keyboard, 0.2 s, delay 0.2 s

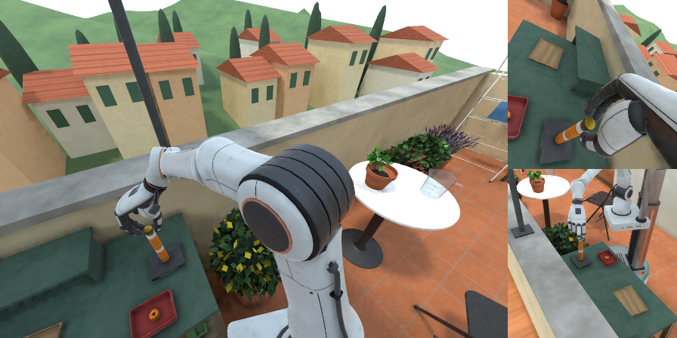R -364 564 381, 0 100 1, -100 1 -7, 36, tips 21 38 177, 34 95 178, 9 95 177, -14 57 94, -30 56 85. Base. Camera 1565, 0 62 78, 100 0 0

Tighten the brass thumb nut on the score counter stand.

> a1 q19 x1
